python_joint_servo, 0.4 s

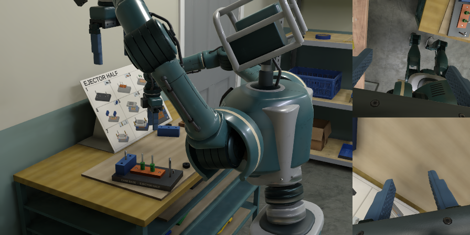R joints 110 34 -124 71 -66 75 -23, 569 -266 106, 0 1 -100, -78 62 0, 50. L joints -15 147 54 79 145 -115 38, 347 231 496, 0 0 -100, 0 -100 0, 110. Torso joints 411. Base. Camera -332 1073 713, 48 -81 -34, -86 -51 0
right.servo_j([1.914, 0.599, -2.169, 1.235, -1.154, 1.302, -0.405])
right.gripper.move(0.050)
left.servo_j([-0.267, 2.562, 0.947, 1.376, 2.525, -2.009, 0.669])
left.gripper.move(0.110)
torso.move(0.411)
base.move(0.000, 0.000, 0.000)

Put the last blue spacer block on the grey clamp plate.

right.servo_j([1.857, 0.671, -2.157, 1.036, -1.161, 1.345, -0.360])
left.servo_j([-0.268, 2.561, 0.947, 1.378, 2.525, -2.008, 0.669])
